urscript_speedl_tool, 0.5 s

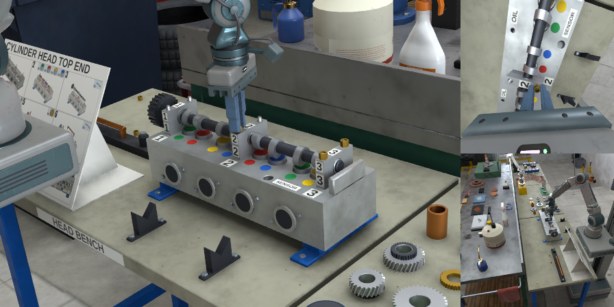R -35 524 1236, 0 100 1, -42 1 -91, 12. Base. Camera 712, -4 43 90, 100 9 0

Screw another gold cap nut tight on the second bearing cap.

speedl(in_tool([0.000, -0.001, 0.000, 0.01, 0.01, 2.10]), a=5)
rq_move(236)
set_base([0.000, 0.000, 0.000])
